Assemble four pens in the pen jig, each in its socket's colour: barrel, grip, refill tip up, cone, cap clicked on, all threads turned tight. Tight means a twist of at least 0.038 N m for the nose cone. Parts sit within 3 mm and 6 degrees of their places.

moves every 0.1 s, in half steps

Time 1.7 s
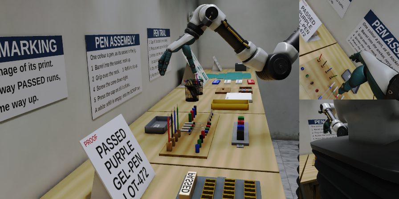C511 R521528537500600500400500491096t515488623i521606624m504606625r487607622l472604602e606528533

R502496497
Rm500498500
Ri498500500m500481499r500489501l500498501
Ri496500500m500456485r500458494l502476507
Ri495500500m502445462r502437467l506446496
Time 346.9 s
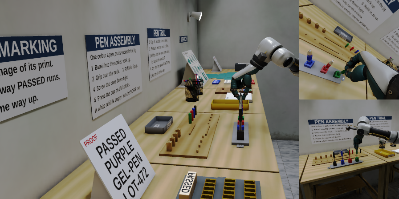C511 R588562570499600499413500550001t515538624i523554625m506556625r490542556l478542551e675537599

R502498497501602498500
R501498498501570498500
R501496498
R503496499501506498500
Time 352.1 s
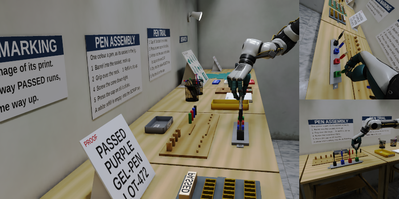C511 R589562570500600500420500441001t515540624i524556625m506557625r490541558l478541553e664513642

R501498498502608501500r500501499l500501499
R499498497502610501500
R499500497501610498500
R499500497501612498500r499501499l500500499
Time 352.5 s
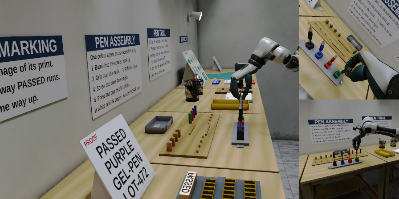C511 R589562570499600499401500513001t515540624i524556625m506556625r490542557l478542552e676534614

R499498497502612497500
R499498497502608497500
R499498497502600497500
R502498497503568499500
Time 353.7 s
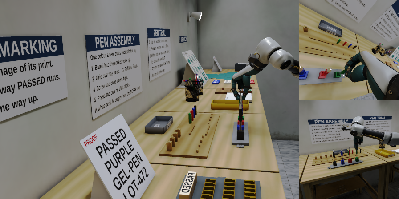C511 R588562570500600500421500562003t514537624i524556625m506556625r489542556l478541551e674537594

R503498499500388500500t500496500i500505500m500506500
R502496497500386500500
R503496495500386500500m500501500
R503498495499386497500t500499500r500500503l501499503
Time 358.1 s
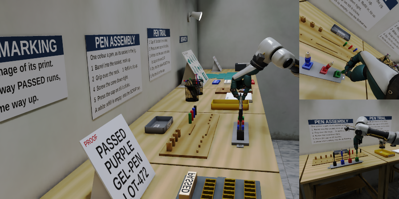C511 R589562569500600500413500549001t517540624i523553624m507559625r490543556l478541551e676537598

R500498500500548500500
R503498499500566500500i501501500
R503498499501568498500
R502496501501546498500
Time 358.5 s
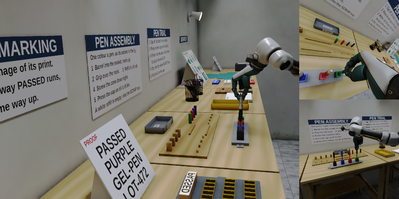C511 R588562569500600500438500579000t515540624i523552624m506558625r490543556l478541551e671537588

R503496502t501507498i500502501
Rt502509497
hold
Ri499500500m500493497
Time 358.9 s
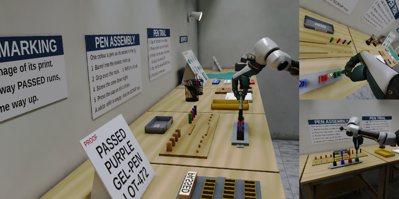C511 R588562570500600500445500583001t515540624i523554624m506557625r490543556l478541551e670536586

R503498499500482500500t501505499i500499500m500497499
R503498499500454500500t500499500i500500499m500501500
R503496502500424500500t500497500i500503500m500502500
R503496502500402500500t500495500i500505500m500504500
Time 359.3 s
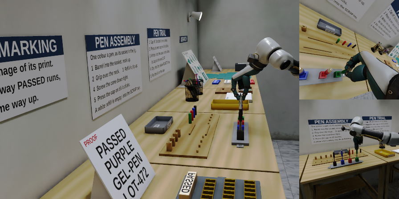C511 R588562570500600500424500565004t515538624i523555624m506559625r490543556l478541551e673537593

R503496499500392500500m500504500
R501496498499388502500i500503500m500502500
R502496497499386502500t500498500r500499502l500499501
R503496495497384501500t500498500i500502501r500500504l501497503
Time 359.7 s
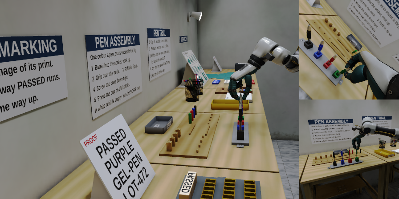C511 R588562570500600501400500494011t515534624i523559624m506562625r490543556l478541551e674531621

R504496493498390499500t500498500i500502501r500499504l501498505
R504496493498396499500m501500500r500497504l500499503
R503494492498402499500i500501500r500498504l500500502
R502494494497412501500r500499505l500500502
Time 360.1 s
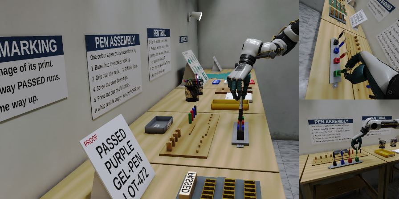C511 R589562570500600501430501428014t515532624i523561625m506562625r490540562l478539556e661509644

R501496496497418501500
R501496498498422499500r500500502l501500502
R499496497498422499500r500500501l501500502
R501496496498424499500
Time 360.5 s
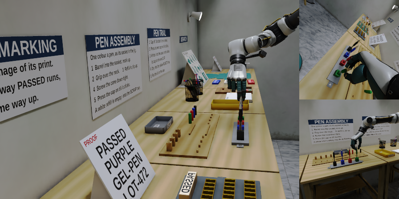C511 R588562570500600501479501402014t515532624i523561625m507562625r490540566l479539558e651501645

R502494494497448501500
R503494495497476501500l500500501
R504496498500494500500
hold
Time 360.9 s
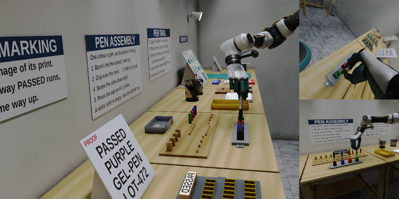C511 R589562570500600500503500400014t515532624i523561625m507562625r490540566l479539559e649503641

hold
R500498500500502500500t500505500i500496500m500495500
R501498498500504500500
R501498498500506500500i500496500m500495500
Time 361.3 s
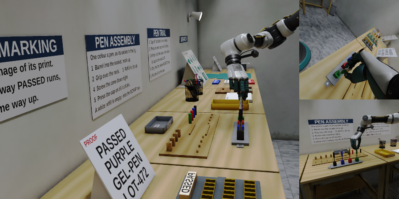C511 R589562570500600500502500400008t515536624i523559625m507558625r490540566l479539559e649503641

R501498498500506500500t500504500i500496500m500495500
R501498498500506500500t500499500i500496500m500495500
R501498498502508501500i500495500m499500500
R501500498502526501500t500505499i500499500m500499499
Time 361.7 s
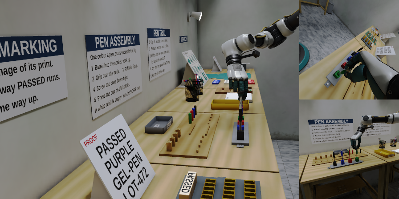C511 R588562570500600500497500400005t515535625i524555626m506555626r490540566l479539559e649502642

R501500498500546500500t501511497i500499499m500498498r500500498l500501498
R503498499500562500500t501514496i499499499m500495498r500500497l501500497
R503498499500570500500i499496498m499494497l501501497
R502498497500578500500r500500497l501501497
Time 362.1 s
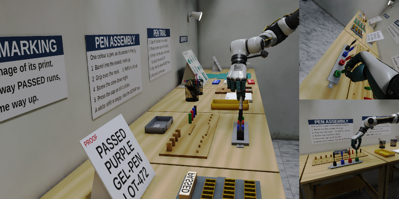C511 R588562570500600501465501407002t514539624i524556626m507556625r490540564l479539557e654501647

R501496496500582500500t503510497i499495498r500500497
R501496496499584502500l500500498
R499496497501586503500t503510497r500500497l500500498
R499496497502588501500
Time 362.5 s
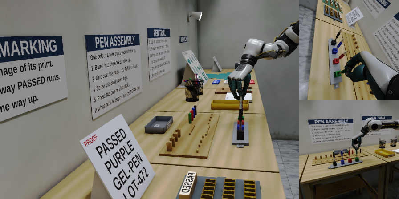C511 R589562570500600499415500447001t513539624i524555625m506555625r490540560l479540554e666516640

R499496497502588501500r500501497l500501498
R499498497502590501500
R499498497501590498500
R498498496501586498500t505509497r500501498l500501499
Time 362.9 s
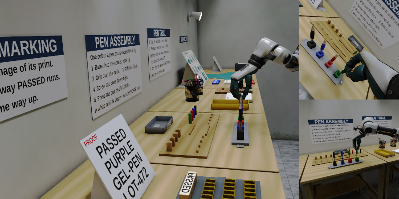C511 R589562570500600499400500507000t511540624i524552624m506556625r490541558l479541552e676533616

R498496499503582499500
R499496497503560499500
R501496498503530499500r499501499l500500499
hold
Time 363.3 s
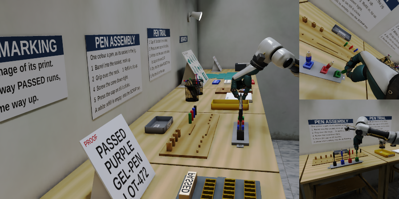C511 R589562569500600500412500547000t509540623i523552624m506556625r490542556l478542551e676537599

hold
R500496500500500500500
hold
Rt506507498i499500500m500495498
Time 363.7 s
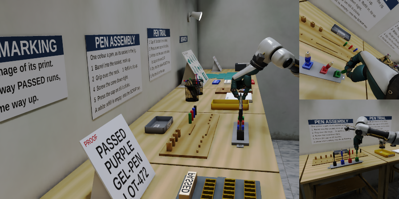C511 R589562570500600500412500548000t510540623i524552624m506556625r490542556l478542551e676537599

Rt502502500i499500500m500499500
Rt500499500i500501500m500501500
Rt500497500i501504500m500503500
Rt501494500i501506500m500504499r500500501
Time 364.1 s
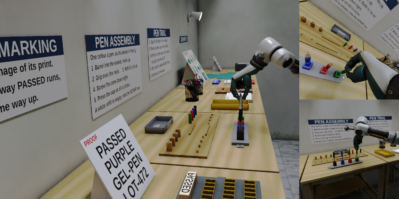C511 R588562570500600500412500548005t509537624i524554624m506559626r490542556l478542551e675537599

Rt504489500i501512501m500509499r500498503l500499501
Rt505491501i500512501m500506500r500498506l501498505
Rt504495501i500507501r500499504l501499504
Rr500500503l501499506
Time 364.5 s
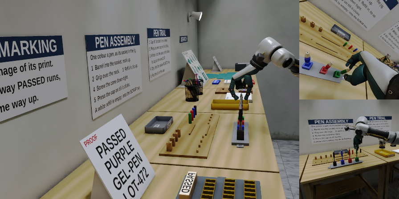C511 R588562570500600500412500548023t513528624i524566625m506566625r490540561l478540554e675537599

Rt501500500i500499500r500500502
R501494498t501500500l500499504
R501476498r500500502l500500502
R499456502r500500502
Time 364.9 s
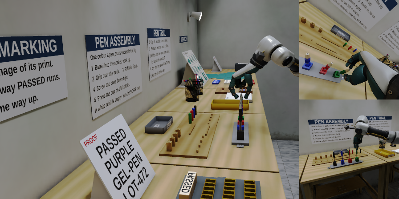C511 R588560570500600500412500548023t514528625i524565625m506566626r490540563l478539559e675537599

R490438515r500500502
R476438532500498500500r500500502
R457460558502494501500r500500502
R442488577502492501500
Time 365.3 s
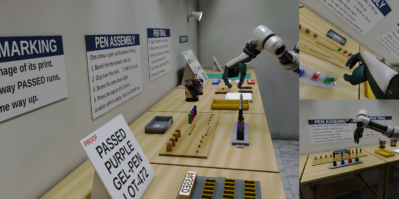C511 R583550576500600500411500546023t515528625i524565625m506566626r490540565l478539559e666532609

R436502585500492500500
R436506585499492502500
R439512582501490503500
R440520580501488503500
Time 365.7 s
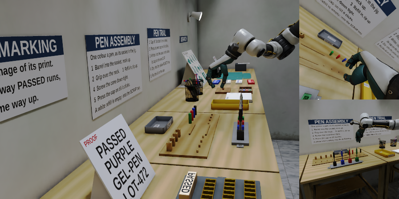C511 R568553596499600501408499539023t515528625i524565625m506566626r490540566l478539559e656516634

R442530577501486503500
R442542577502484504500
R446552574501482506500
R448554571501482506500
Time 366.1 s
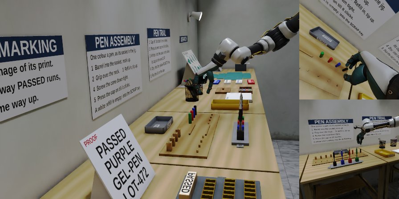C511 R557561610497600501405497530023t515528625i524565625m506566626r490540566l478539559e653506642

R453552563502484504500
R461548551502486504500
R478538529
R493526510
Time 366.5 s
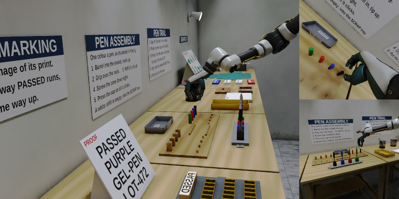C511 R548571621495600501402495521023t515528625i524565625m506566626r490540566l478539559e652509638

R501512498
hold
hold
hold
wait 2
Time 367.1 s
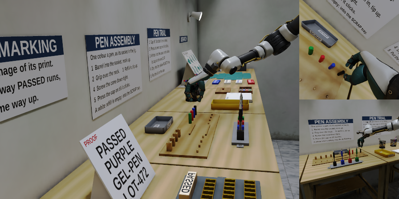C511 R548572621495600501402495521023t515528625i524565625m506566626r490540566l478539559e652510636

hold
R502514497500498500500
R502532497
R502542497
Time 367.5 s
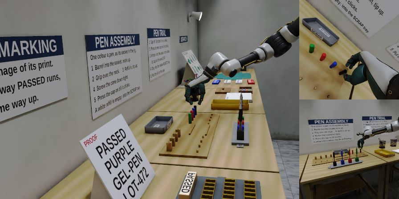C511 R548577620495600501402495520023t515528625i524565625m506566626r490540566l478539559e652512634

R502536497
R504520498
hold
R503498499
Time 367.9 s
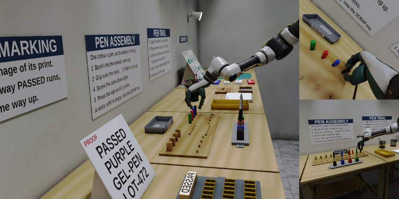C511 R548581620495600501402495520023t515528625i524565625m506566626r490540566l478539559e653515631

hold
R501496498
Rt500506500i500496501m500495500
hold
Rt500506500i500495500m500494500
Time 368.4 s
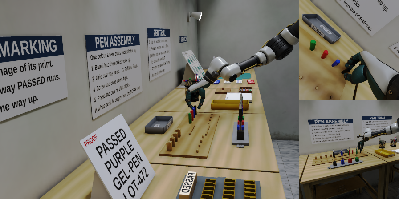C511 R548581620495600501402495520018t515530625i524564626m506564626r490540566l478539559e652515630

Rt500505500i500493500m500494500
Rt500505500i500493500m500494500
Rt500505500i500493500m500494500
Rt500503499i499497499m500498499
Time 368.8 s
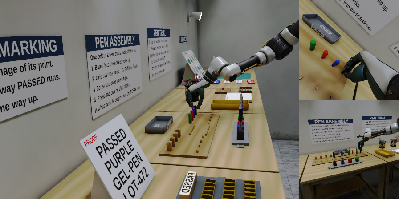C511 R548581620495600501402495520007t515535625i525556627m506557626r490540566l478539559e652515630

Rt501507497i499496498m500497498r500500499
Rt502512496i498495498m500496497r500500497l501500497
Rt502514495i498494497m500495497
R501490498r500500497
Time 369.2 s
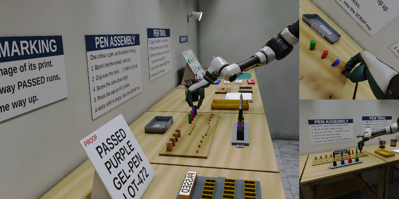C511 R548581620495600501402495520005t515536624i524556626m506557625r490540564l479539558e652515630

R501480498t501512496r500500497l501500498
R503470499i499493498l501500498
R503466499t501511497r500500497l500500498
R501470498
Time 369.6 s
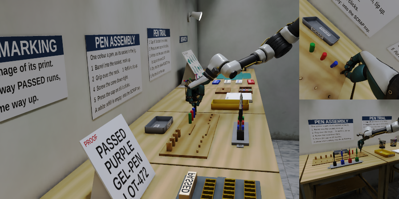C511 R548577620495600501402495520005t515537624i525557626m506557625r490540561l479540555e652513634

Rr500501497l500500498
hold
hold
R505486482t501511496r500501498l500501498
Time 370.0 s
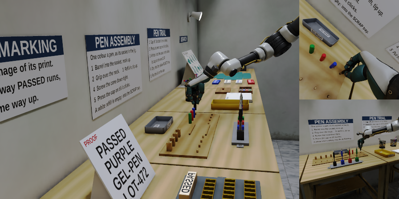C511 R548575620495600501402495520005t515537624i525556626m506557625r490541558l479540553e652512635

R511472462
R518458437
R522448421r500501499l500501499
R524442410
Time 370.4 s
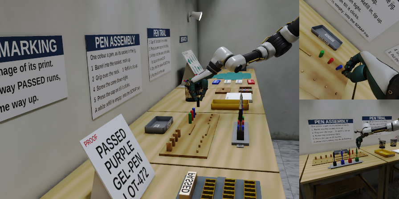C511 R551568609495600501402495520004t515537624i525556626m506557625r490542556l478541551e653513635

R524440410
R523438407499500502500
R525440408
R525440408
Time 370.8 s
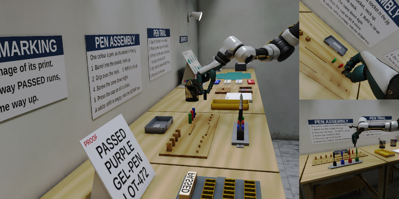C511 R556557593494600501402494520004t515537624i525556626m506557625r490542556l478541551e653518627

R522442409
R523444407
R524450403
R526460400500500500500
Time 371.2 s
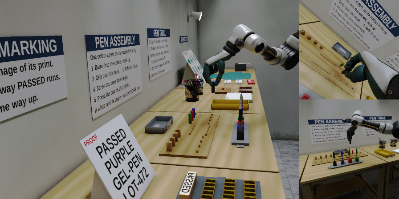C511 R561545572494600500402494520004t515537624i525556626m506557625r490542556l478541551e653526607

R527470398
R529482395
R529492395501500503500
R529498392
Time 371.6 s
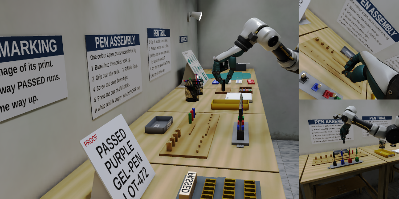C511 R567541551493600501402493520004t515537624i525556626m506557625r490542556l478541551e657531581

R528498393
R528498396
R528500401499500502500
R521506425
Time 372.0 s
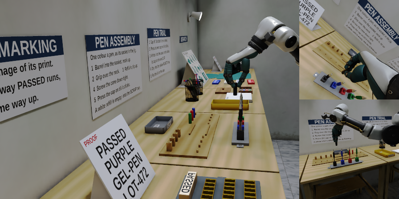C511 R572541532493600501402493520004t515537624i525556626m506557625r490542556l478541551e664529560

R516510451
R509508479
R504502493
Ri498492497m500495498r499501500
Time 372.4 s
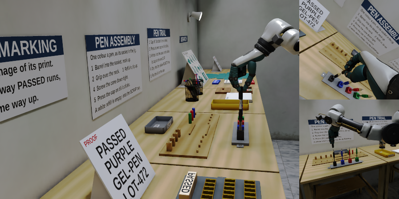C511 R575544523492600500402492520004t515537624i525556626m506557625r490542556l478541551e667528555

hold
hold
hold
Rt501509497i498494498m500496498
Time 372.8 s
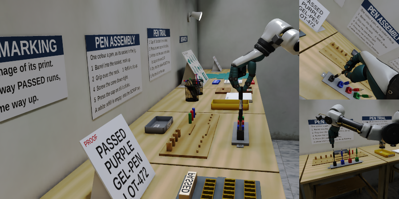C511 R575544523492600500402492520004t515537624i525556626m506557625r490543556l478541551e667528555

Rt500507498i498495498m500497499
hold
Rl500500501
R503502499502500501500t501508497
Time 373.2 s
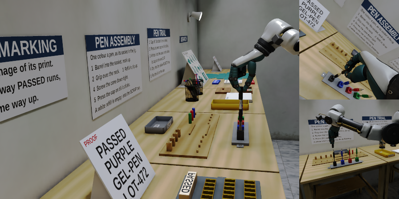C511 R575544523492600500402492520005t514536624i524556626m506557626r490543556l478541551e667528555

R503514499504500501500
R504530498
R503542499
R504544501
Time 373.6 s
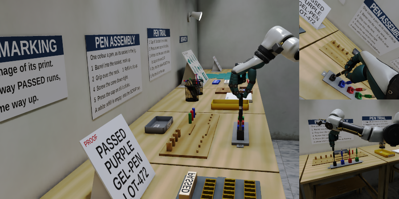C511 R575551523492600502402492520005t514536624i524556626m506557626r489543556l478541551e668528556

R503532502
R503518499
hold
hold
